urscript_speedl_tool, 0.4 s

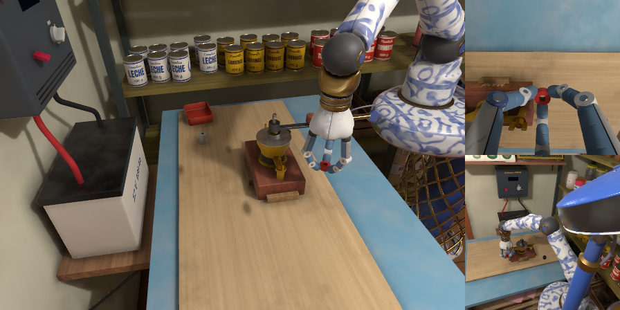R 190 459 568, 0 100 1, -37 1 -93, 18, tips 0 -17 146, 14 8 147, -16 9 146. Base. Camera 593, -3 60 80, 100 5 0

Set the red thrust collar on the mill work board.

speedl(in_tool([0.048, 0.023, 0.163, -0.01, -0.01, 0.00]), a=5)
rq_move(248)
set_thumb([0.000, 0.000, 0.000])
set_index([0.000, 0.000, 0.000])
set_middle([0.001, -0.003, 0.000])
set_base([0.000, 0.000, 0.000])
